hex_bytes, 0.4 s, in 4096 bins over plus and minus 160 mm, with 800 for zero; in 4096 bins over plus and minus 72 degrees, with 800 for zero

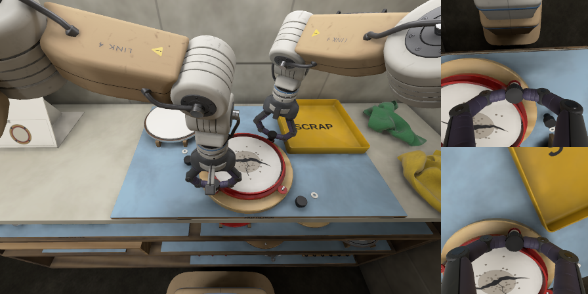R 161 425 412, 0 100 0, 87 0 -49, 19, tips 0 -18 129, 0 18 130. L -15 423 236, 0 100 0, -100 0 0, 21, tips 0 19 130, 0 -19 131. Base. Head 0 49. Camera 489, 0 75 66, 100 0 0

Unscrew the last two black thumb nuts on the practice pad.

8058027FD8008022A3F6B8008008008007FB7EE8028077FE8048012A6F39800800800800800800800800800800800
